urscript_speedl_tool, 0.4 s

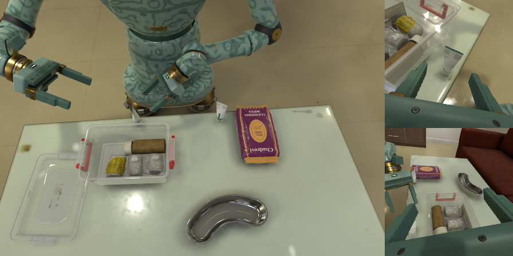R -301 488 389, 91 35 -22, -8 -38 -92, 110. L -154 674 497, -74 58 -35, -42 0 91, 70. Camera 798, -1 87 50, 100 1 0

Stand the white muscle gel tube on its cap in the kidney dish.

speedl(in_tool([0.000, 0.000, 0.000, 0.00, 0.00, 0.00]), a=5) # right
rq_move(0) # right
speedl(in_tool([-0.003, 0.007, 0.078, 0.00, 0.00, 0.01]), a=5) # left
rq_move(92) # left
